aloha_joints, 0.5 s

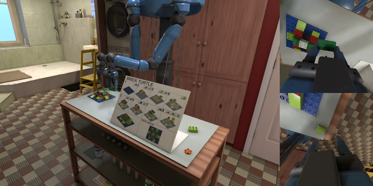R joints 29 -8 116 0 -108 -60, 340 -360 78, -1 0 -100, 51 -86 -1, 63. L joints -44 23 82 0 -106 -127, 434 -123 110, 0 1 -100, -15 99 1, 56. Torso joints 760. Base. Camera 1268 870 554, -71 -60 -36, -65 76 0
[-0.764, 0.401, 1.439, -0.003, -1.848, -2.225, 0.60, 0.507, -0.143, 2.025, 0.000, -1.891, -1.042, 0.67, 0.760, 0.000, 0.000, 0.000]

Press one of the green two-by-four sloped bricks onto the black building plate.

[-0.850, 0.603, 1.093, 0.006, -1.691, -2.365, 0.48, 0.507, -0.143, 2.026, 0.001, -1.891, -1.041, 0.67, 0.760, 0.000, 0.000, 0.000]
